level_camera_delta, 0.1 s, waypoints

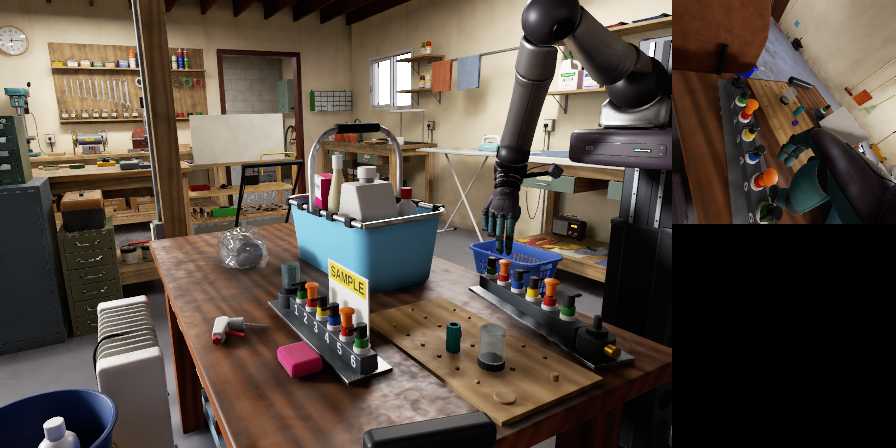R 393 300 1023, -1 100 0, -49 0 -87, 34, tips 15 22 125, 24 72 126, 6 71 126, -10 41 65, -22 39 59. Base. Camera 435, -1 22 97, 100 3 0

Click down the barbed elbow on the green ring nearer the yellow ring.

R499500503500500500495t500505499i500497500m500498499r500500500l500500499 B500500500
